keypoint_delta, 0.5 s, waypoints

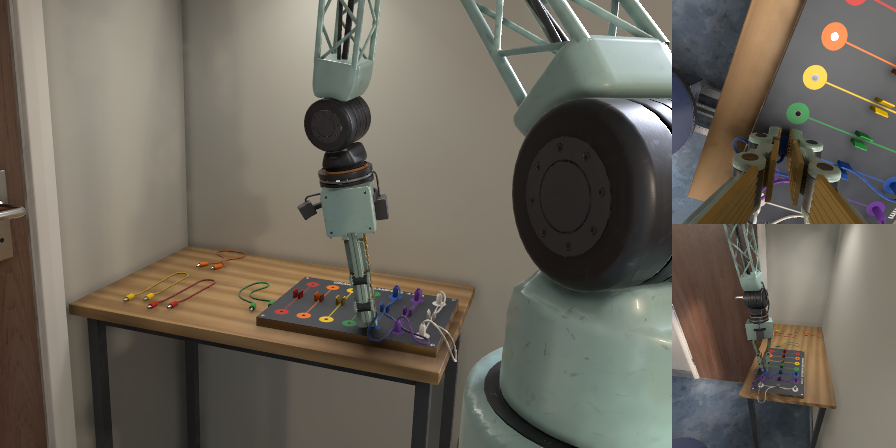R 67 437 1060, 18 98 5, 7 -6 100, 9. Base. Camera 1284, 1 25 97, 100 -3 0

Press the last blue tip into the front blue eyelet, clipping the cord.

R500500500499501490501499510 B500499500
